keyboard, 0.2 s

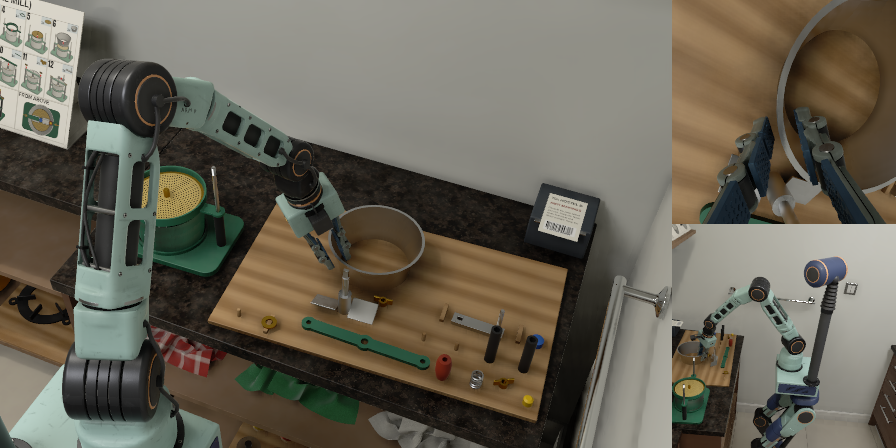R 24 1119 1036, 30 95 13, 86 -33 40, 23. Base. Camera 2013, 2 71 71, 100 -2 0

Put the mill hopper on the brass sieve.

> x23
